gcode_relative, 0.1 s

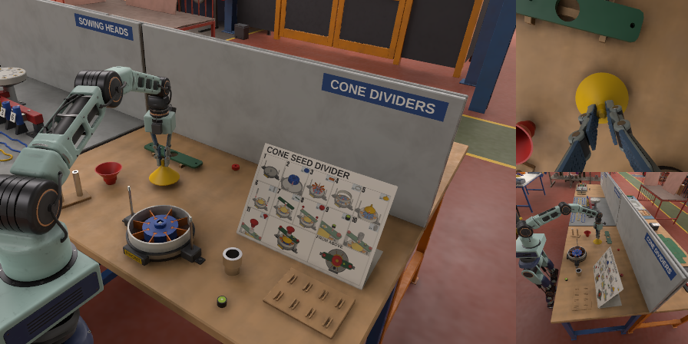R 653 274 948, 0 0 -100, 49 -87 0, 15. Base. Camera -275 -724 1714, 72 46 -52, 56 -83 5

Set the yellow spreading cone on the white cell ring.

G91 G1 X-13.1 Y-13.5 Z12.0 A0.0 B0.0 C-1.0 S7.0
